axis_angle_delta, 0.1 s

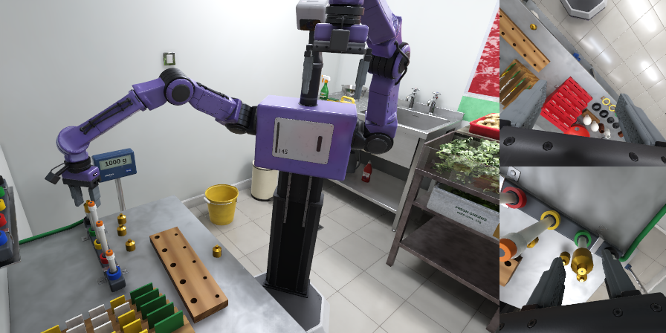R 480 -618 160, 0 0 -100, 11 -99 0, 50. L 460 73 581, 0 0 -100, 0 100 0, 94. Base. Camera 1106 76 704, -87 -23 -44, -28 96 4

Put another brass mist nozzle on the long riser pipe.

right position: -1.3 1.2 4.2; rotation: -0.04 -0.02 1.00 5.3
left position: 0.0 0.0 0.0
base: 0.0 0.0 0.0
